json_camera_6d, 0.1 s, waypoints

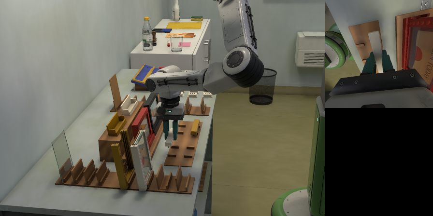R 32 102 1655, 3 93 37, -98 -4 18, 21. Base. Camera 778, -3 -93 -37
{"arm": {"position": [0.032, 0.102, 1.655], "rotation": [-0.176, 0.369, -0.913, -0.984, -0.035, 0.176], "gripper": 0.021}, "base": [0.000, 0.000, 0.000]}

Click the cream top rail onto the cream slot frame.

{"arm": {"position": [-0.002, 0.052, 1.575], "rotation": [-0.177, 0.370, -0.912, -0.984, -0.037, 0.176], "gripper": 0.000}, "base": [0.000, 0.000, 0.000]}
